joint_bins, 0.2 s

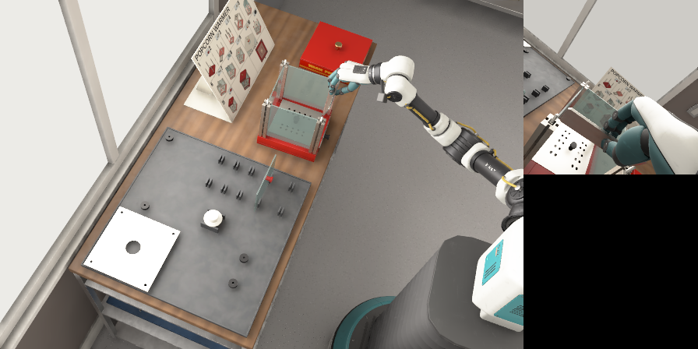R joints 33 47 96 46 -68 3, 591 -472 267, 34 0 -94, 94 3 34, 0, tips 16 39 123, 24 53 125, 7 53 125, -10 43 56, -22 42 50. Torso joints 342. Base. Camera 531 684 1583, 11 -51 -86, -94 -34 8

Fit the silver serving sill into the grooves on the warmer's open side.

126 127 127 128 130 126 0 128 128 128 128 128 128 128 128 128 128 128 128 128 128 128 128 128 128 128
